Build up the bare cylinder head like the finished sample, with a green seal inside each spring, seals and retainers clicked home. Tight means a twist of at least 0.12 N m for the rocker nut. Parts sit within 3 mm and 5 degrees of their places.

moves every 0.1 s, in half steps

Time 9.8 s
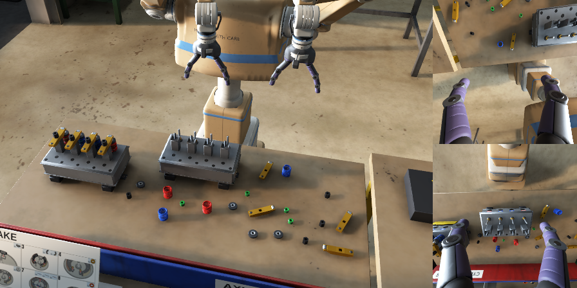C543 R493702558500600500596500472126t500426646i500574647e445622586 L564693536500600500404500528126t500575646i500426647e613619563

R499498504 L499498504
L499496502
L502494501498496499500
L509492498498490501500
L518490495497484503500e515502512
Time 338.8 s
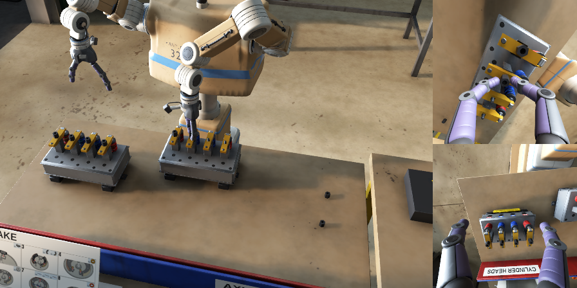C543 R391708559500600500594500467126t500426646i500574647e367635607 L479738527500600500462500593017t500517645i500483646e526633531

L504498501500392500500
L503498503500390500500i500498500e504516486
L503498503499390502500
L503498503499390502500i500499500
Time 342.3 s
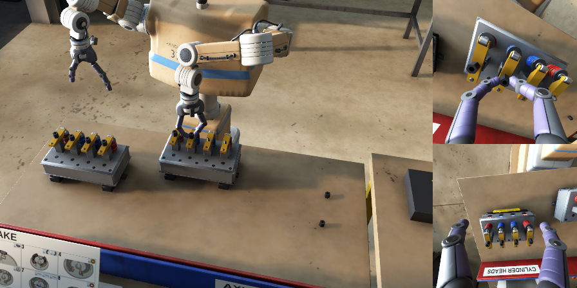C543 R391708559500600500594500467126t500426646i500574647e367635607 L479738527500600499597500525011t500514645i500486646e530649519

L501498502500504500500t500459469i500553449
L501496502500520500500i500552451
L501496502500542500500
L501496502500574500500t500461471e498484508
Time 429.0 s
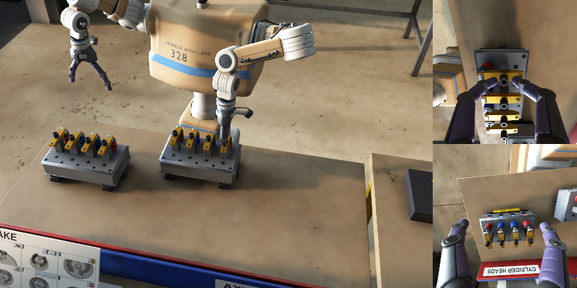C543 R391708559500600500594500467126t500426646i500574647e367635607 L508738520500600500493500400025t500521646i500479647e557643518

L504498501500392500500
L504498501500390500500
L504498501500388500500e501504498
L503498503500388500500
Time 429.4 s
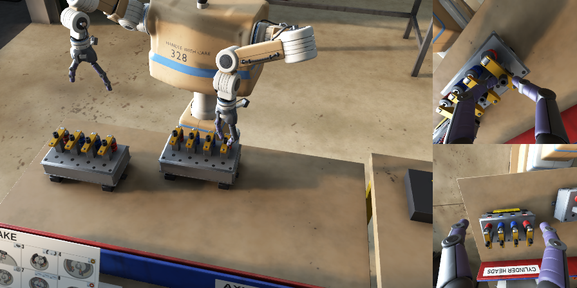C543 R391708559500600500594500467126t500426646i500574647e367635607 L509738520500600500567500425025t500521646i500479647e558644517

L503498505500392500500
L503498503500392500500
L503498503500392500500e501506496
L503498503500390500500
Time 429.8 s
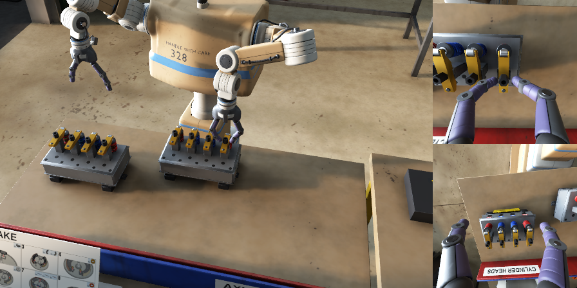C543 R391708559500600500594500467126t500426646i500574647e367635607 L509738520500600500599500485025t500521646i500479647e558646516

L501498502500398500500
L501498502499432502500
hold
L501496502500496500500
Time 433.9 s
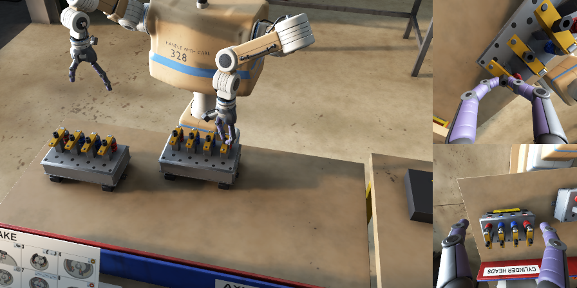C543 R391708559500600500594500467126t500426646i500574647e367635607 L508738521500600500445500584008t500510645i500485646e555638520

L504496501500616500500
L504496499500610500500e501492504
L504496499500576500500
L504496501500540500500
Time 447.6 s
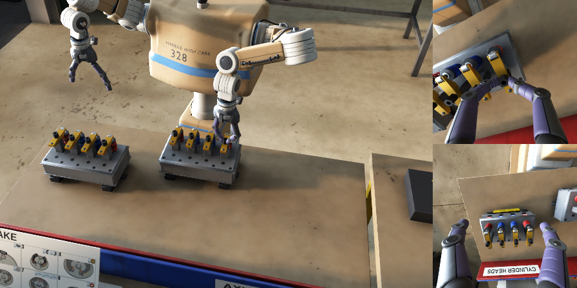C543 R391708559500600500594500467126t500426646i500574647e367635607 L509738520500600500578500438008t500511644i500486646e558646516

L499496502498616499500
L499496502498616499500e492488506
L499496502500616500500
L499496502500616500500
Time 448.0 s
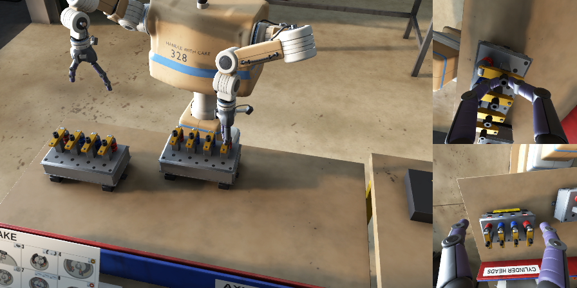C543 R391708559500600500594500467126t500426646i500574647e367635607 L508738520500600500505500400008t500511644i500486646e557644517

L501496502500614500500
L501496504498614499500e495488505
L501496504498612499500
L501496502500592500500
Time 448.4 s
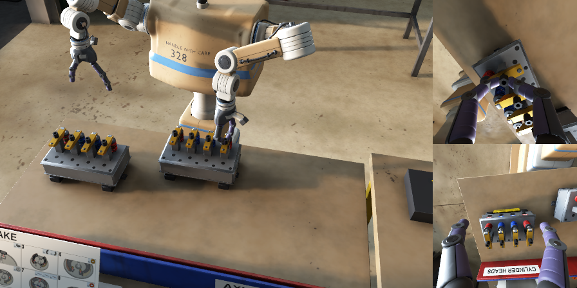C543 R391708559500600500594500467126t500426646i500574647e367635607 L508739520500600500432500427008t500511644i500486646e556642518

L501494502500572500500
L501494502499560502500
L501496502499558502500e498492506
L501496502500558500500
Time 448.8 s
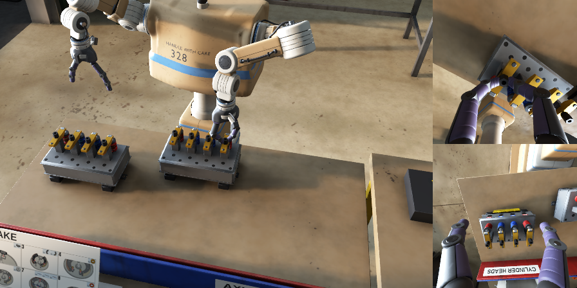C543 R391708559500600500594500467126t500426646i500574647e367635607 L508739520500600500409500459008t500511644i500486646e556641518

L501494502498558499500
L501496502499558502500
L503496503499556502500
L503494503500556500500
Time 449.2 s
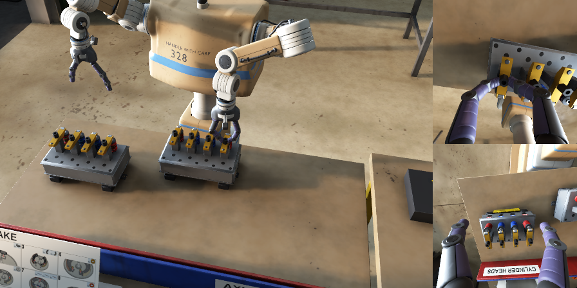C543 R391708559500600500594500467126t500426646i500574647e367635607 L508739521500600500400500505008t500511644i500486646e556641519

L503496503500558500500
L503496503500558500500
L503494503499556502500e496492505
L503496503500558500500
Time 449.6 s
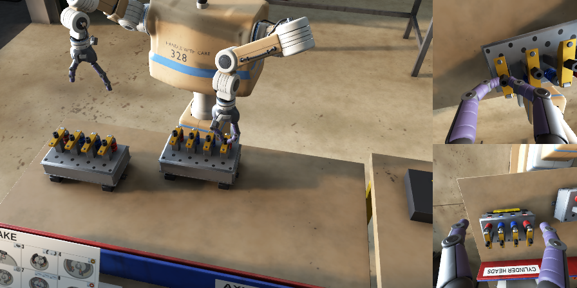C543 R391708559500600500594500467126t500426646i500574647e367635607 L508739521500600500411500545008t500511644i500486646e555640519

L501498502500496500500
hold
hold
hold
hold
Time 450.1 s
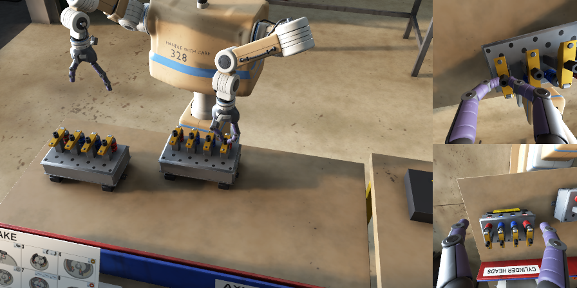C543 R391708559500600500594500467126t500426646i500574647e367635607 L508739521500600500408500539008t500511644i500486646e555640519

L503496503500518500500
L503496503500536500500
L503498503500544500500
L503498503500542500500
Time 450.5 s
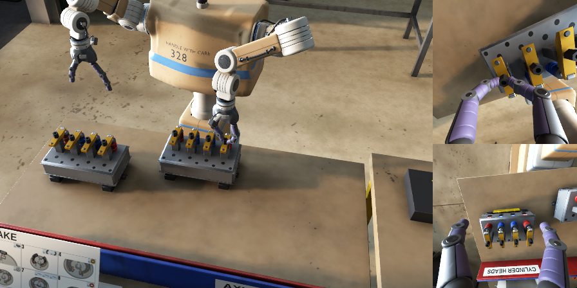C543 R391708559500600500594500467126t500426646i500574647e367635607 L508739521501600500418501557008t500511644i500486646e555639519

L503496503499528502500
hold
hold
L501498502500516500500
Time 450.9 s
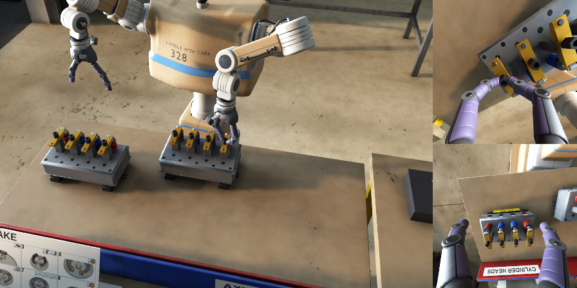C543 R391708559500600500594500467126t500426646i500574647e367635607 L508739521500600499426500567008t500511644i500486646e555639519

L501498502500534500500
L503496503500544500500
L503498503502542501500
L504498501502526501500
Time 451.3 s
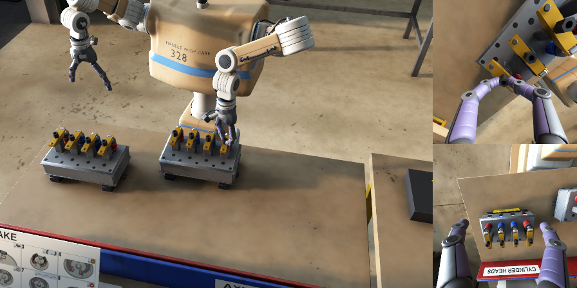C543 R391708559500600500594500467126t500426646i500574647e367635607 L509739521500600500446500584008t500511644i500486645e555639520

hold
L501498502500502500500
hold
hold
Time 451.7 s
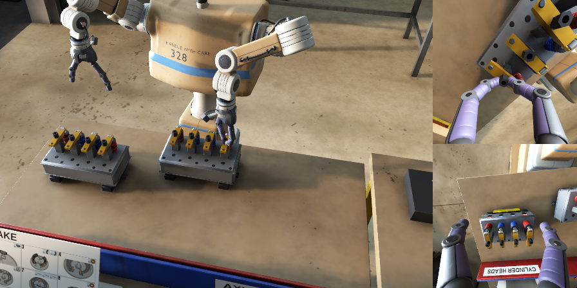C543 R391708559500600500594500467126t500426646i500574647e367635607 L509739521500600500449500586008t500511644i500486646e555639520

L503496503500514500500
L503496503500526500500
L503498503500522500500
hold
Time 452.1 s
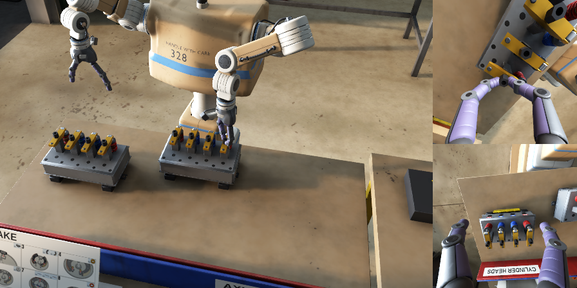C543 R391708559500600500594500467126t500426646i500574647e367635607 L509739521501600500459500591008t500511644i500486646e555639520

hold
Lt500470481i500546466
Lt500489495i500519492
Lt500501500i500499500
L501498502t500503500i500497500
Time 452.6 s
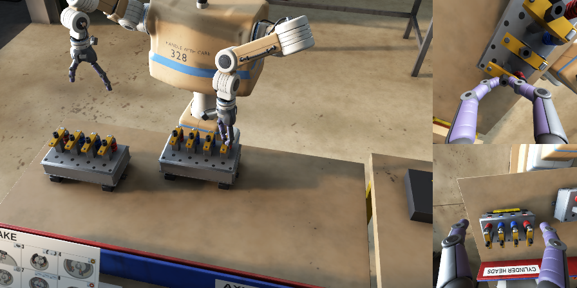C543 R391708559500600500594500467126t500426646i500574647e367635607 L509739521501600500460501592011t500512645i500485646e555639520

Lt500504500i500496500
Lt500512501i500490500
L502498501t500512501i500490500
Lt500508501i500494500
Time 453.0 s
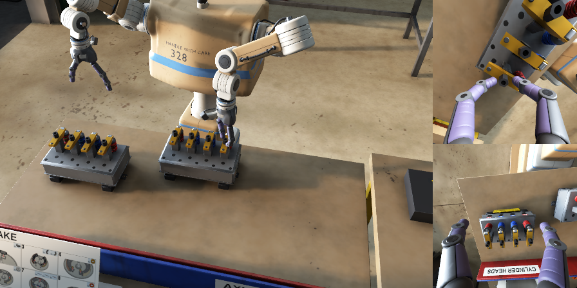C543 R391708559500600500594500467126t500426646i500574647e367635607 L509739521501600500461500592031t500523646i500476646e555639520

hold
hold
L501496502
L504484501499500502500e506488508
L511472499499498502500
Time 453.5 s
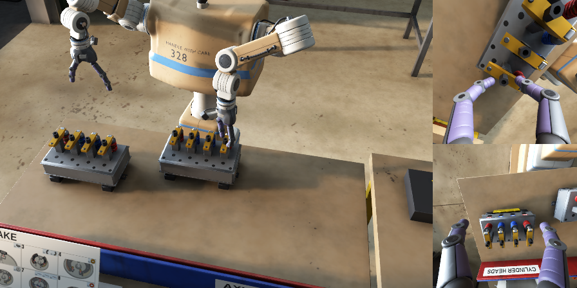C543 R391708559500600500594500467126t500426646i500574647e367635607 L509738521500600500461500592035t500526646i500474646e556638520

L532466490500490500500
L555464480500480500500
L577470467500470500500
L591478463500466500500e592520513
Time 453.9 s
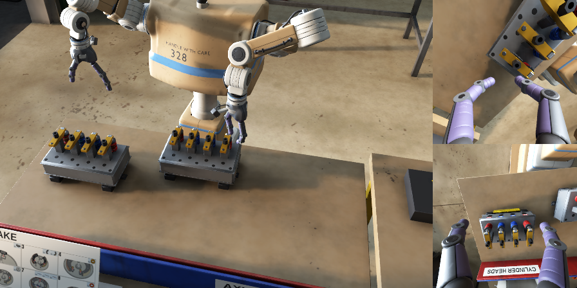C543 R391708559500600500594500467126t500426646i500574647e367635607 L519731516500600500449500586035t500526646i500474646e568636524

L597486462500464500500
L602492461501462498500
L600494461501462498500
L598498460499464498500
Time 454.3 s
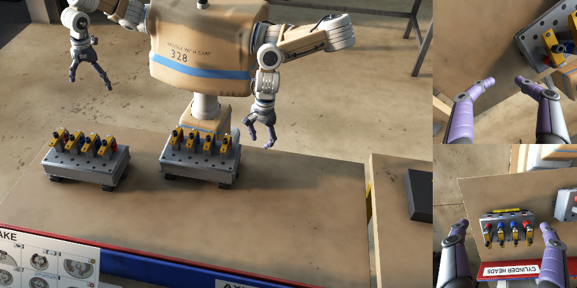C543 R391708559500600500594500467126t500426646i500574647e367635607 L539729508499600501428499569035t500526646i500474646e587642528

L598502460499464498500
L593508463499466498500
L574512471499472498500
L553512479499478498500e519514507
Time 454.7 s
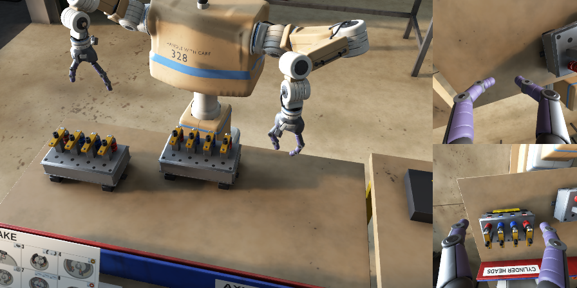C543 R391708559500600500594500467126t500426646i500574647e367635607 L556731501499600501415499552035t500526646i500474646e599648532

L530508488e507502504
L512502495499494498500
L502498501
hold
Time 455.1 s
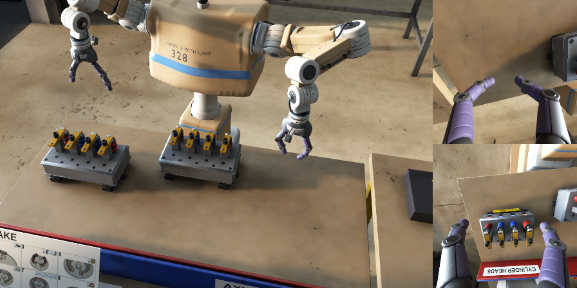C543 R391708559500600500594500467126t500426646i500574647e367635607 L562733498500600500411500545035t500526646i500474646e600649533

hold
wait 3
L497496503
hold
hold
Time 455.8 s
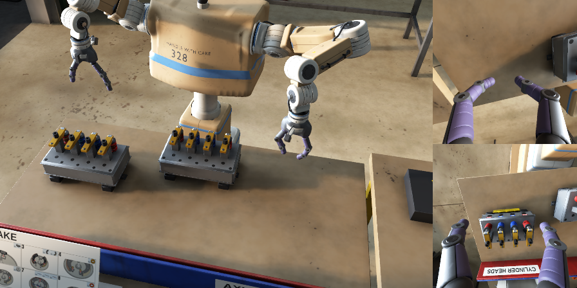C543 R391708559500600500594500467126t500426646i500574647e367635607 L562732498500600500411500545035t500526646i500474646e600649533

hold
hold
hold
hold
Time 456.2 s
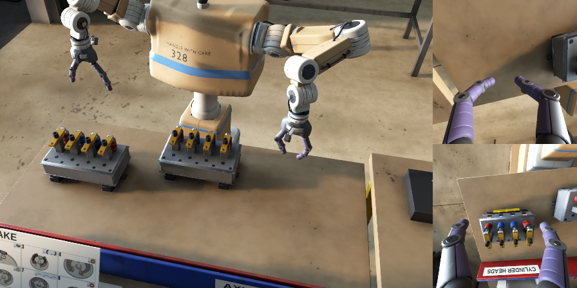C543 R391708559500600500594500467126t500426646i500574647e367635607 L562732498500600500411500545035t500526646i500474646e600649533

hold
hold
hold
hold
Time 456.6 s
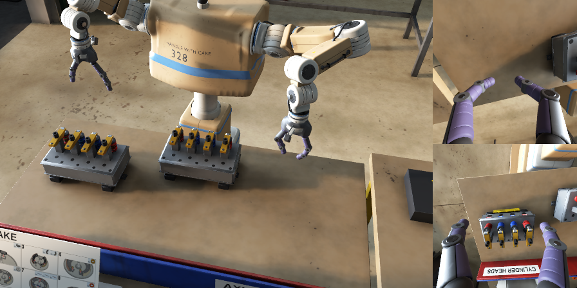C543 R391708559500600500594500467126t500426646i500574647e367635607 L562732498500600500411500545035t500526646i500474646e600649533

done
